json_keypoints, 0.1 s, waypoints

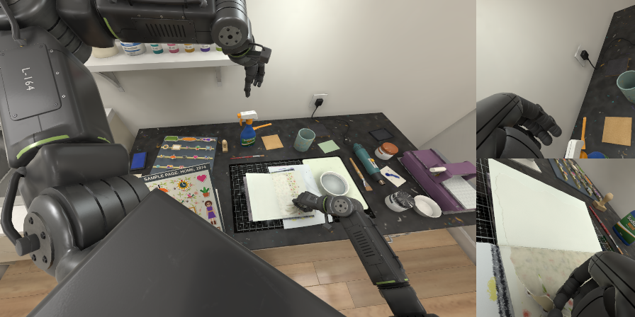R 442 -68 16, -2 4 -100, 18 98 3, 0, tips 14 35 89, 16 46 90, 6 38 52, -8 36 47, -18 35 43. L 517 233 433, 0 0 -100, -100 0 0, 49, tips 13 -9 105, 18 -71 106, 3 -70 105, -10 -71 102, -23 -73 92. Base. Head 31 54. Camera 115 39 694, 49 30 -81, 52 -85 0
{"right": {"points": [444.5, -71.9, 136.0, 439.7, -77.4, 15.8, 443.4, -57.8, 16.4], "thumb": [14.4, 34.6, 89.0], "index": [15.7, 46.1, 90.5], "middle": [5.6, 38.1, 52.4], "ring": [-8.5, 35.7, 47.1], "little": [-18.2, 35.0, 42.9]}, "left": {"points": [517.2, 232.6, 552.7, 482.2, 232.7, 432.8, 551.7, 232.7, 432.6], "thumb": [13.0, -8.6, 104.7], "index": [17.6, -70.8, 105.6], "middle": [3.5, -70.5, 105.3], "ring": [-10.4, -71.3, 102.2], "little": [-23.1, -73.0, 92.0]}, "base": [0.0, 0.0, 0.000], "head": [0.549, 0.950]}

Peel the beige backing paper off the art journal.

{"right": {"points": [445.2, -70.0, 139.8, 440.4, -75.5, 19.6, 444.1, -55.8, 20.2], "thumb": [15.1, 38.9, 86.8], "index": [16.4, 41.4, 87.9], "middle": [5.6, 38.2, 52.4], "ring": [-7.9, 34.5, 48.3], "little": [-17.6, 33.9, 43.9]}, "left": {"points": [517.7, 232.4, 552.4, 482.5, 232.6, 432.5, 552.5, 232.6, 432.4], "thumb": [12.9, -7.7, 104.6], "index": [17.6, -70.9, 105.6], "middle": [3.4, -70.3, 105.3], "ring": [-10.4, -71.2, 102.2], "little": [-23.3, -72.8, 92.1]}, "base": [0.7, 0.3, -0.001], "head": [0.534, 0.938]}
